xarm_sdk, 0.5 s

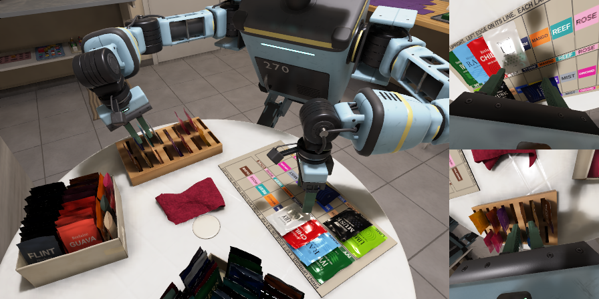R 623 -208 122, -24 12 -96, 85 -46 -27, 19. L 528 211 50, 4 7 -100, -89 -44 -6, 76. Base. Camera 991 267 570, -64 -39 -66, -52 85 0
right.set_servo_cartesian([622.8, -208.4, 122.0, -164.5, 0.3, 61.8])
right.set_gripper_position(149)
left.set_servo_cartesian([528.2, 211.5, 49.5, -176.3, 2.7, -63.5])
left.set_gripper_position(591)
base.move(0.0, 0.0, 0.0)

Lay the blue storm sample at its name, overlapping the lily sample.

right.set_servo_cartesian([622.8, -208.2, 122.2, -164.5, 0.3, 61.9])
left.set_servo_cartesian([467.4, 226.7, 56.0, -180.0, 0.9, -102.7])
base.move(0.1, 0.1, 0.0)
